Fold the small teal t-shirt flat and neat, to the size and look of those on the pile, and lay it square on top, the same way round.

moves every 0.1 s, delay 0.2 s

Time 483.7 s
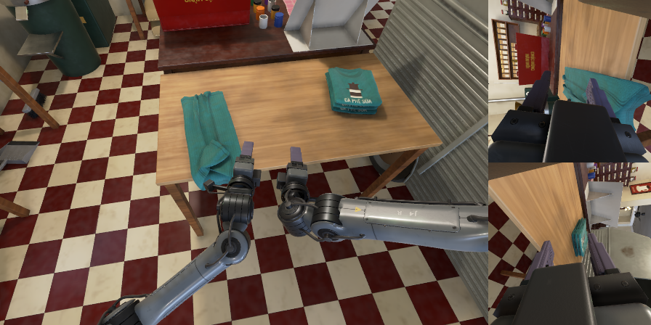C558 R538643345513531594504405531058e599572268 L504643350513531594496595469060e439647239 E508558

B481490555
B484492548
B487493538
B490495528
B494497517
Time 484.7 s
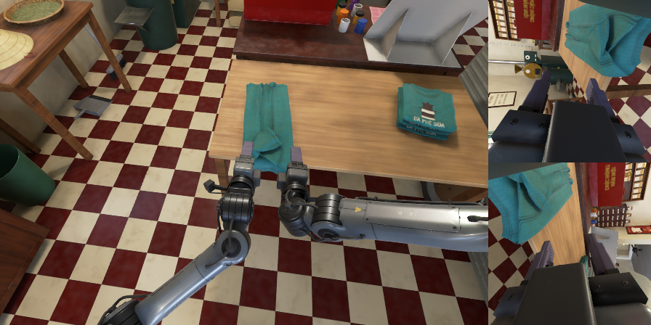C558 R538643346513531594504405531058e599571268 L504643350513531594496595469060e439647239 E508558

hold
hold
R499504498501500500503 L500504498501500500500
R499510496502500500504 L499510496502500500503
R499517494504500499500 L498518493504500499500
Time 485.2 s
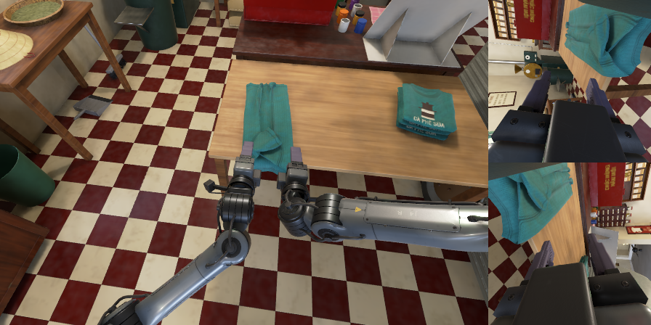C558 R538644345513531594504405530058e598571269 L504643349513531594496595470060e439647238 E508558

R498521492506500499506 L498522492505500499504
R498518493505500500500 L498518493505500500500
R499513495503500500500 L499513495504500500500
R501511496502500499500 L500511496503500499500
R499512496502500499500e480498506 L500510496502500499500
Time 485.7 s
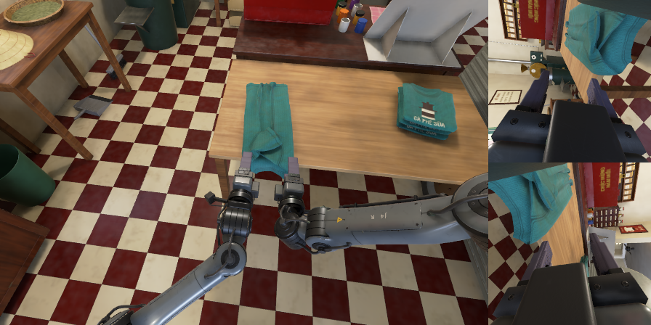C558 R537653342512523597503403523064e585570275 L503653346513523597497597477064e436649233 E508558

R498513495503500500500e472498507 L498513495503500500500
R498516494505501500503e466511507 L497519493505500500500
R499523491505501499500e466526504 L498523491506500499503
R498525489506500499500e470535500 L498525489506500499500
R497525489506500499505e475541496 L498525490506500499505
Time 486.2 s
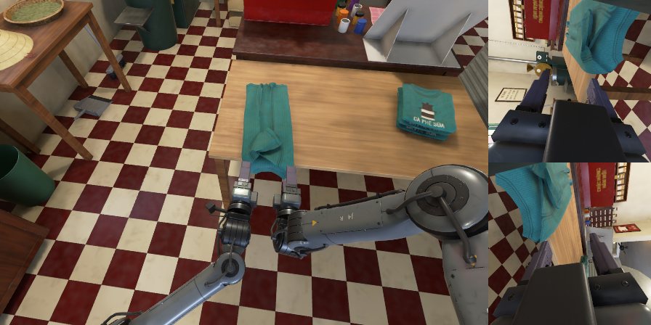C558 R537662339513515598502401515064e569574278 L503662343513515598498599485064e434650229 E508558

R498525490506501499500e477547492 L498525491506500499500
R498523491506501499500e478547488 L499523491505500500506
R498517493504500500500e481535487 L499517493504500500500
R499510495503500500500e487524491 L499511495
R500504498e494513495 L500505499501500500500
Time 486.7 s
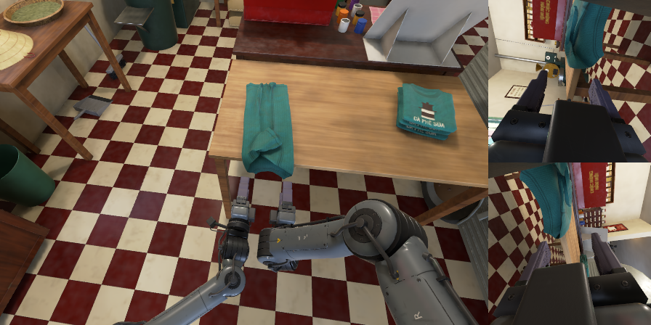C558 R535674333512505599501400505069e555596274 L502674338513505599499600496070e436650226 E508558

R500501500500501500500e499504498
hold
hold
hold
hold
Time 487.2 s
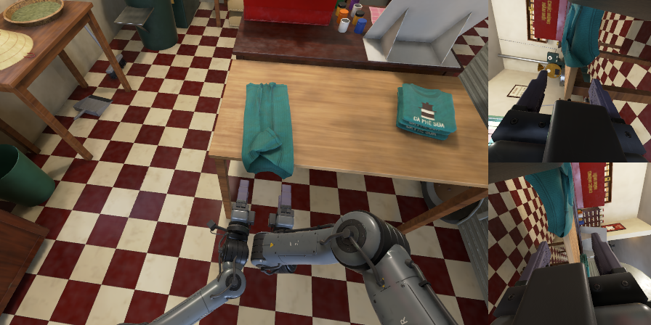C558 R535675333513503599500400503069e554600272 L502676337513504599499600496070e436650225 E508558

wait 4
R501496502499500500500
R501491504498500500500
R502484507496500501500e508474510
R502478509494500501500e512463512
R503475510494500500500e511460512
R502475510494500501500e506460508
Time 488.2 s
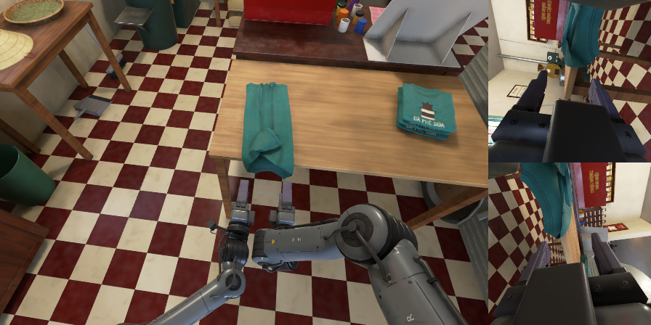C558 R536670335513508599501400508069e557589276 L502676337513504599499600496070e436650226 E508558

R502475510494500501500e501459507
R502475510494500501500e501459503
R502475510494500501500e505459503
R502475509494500501500e507459498
R502475509494500501500e507461497
